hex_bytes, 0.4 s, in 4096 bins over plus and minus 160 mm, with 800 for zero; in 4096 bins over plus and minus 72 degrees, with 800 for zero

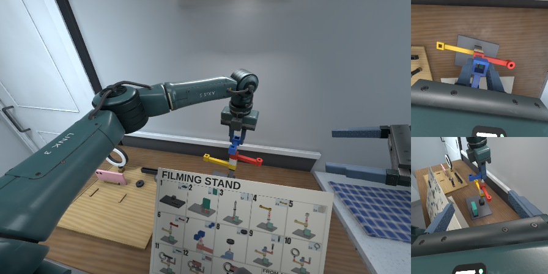R 288 181 242, -67 37 64, 61 -21 77, 110. L 116 276 426, 7 98 17, 91 1 -41, 27. Base. Camera 531, 0 53 85, 100 0 0

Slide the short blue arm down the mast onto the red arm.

8008008008008008000007F77F08827F47E77FCFFA800800800
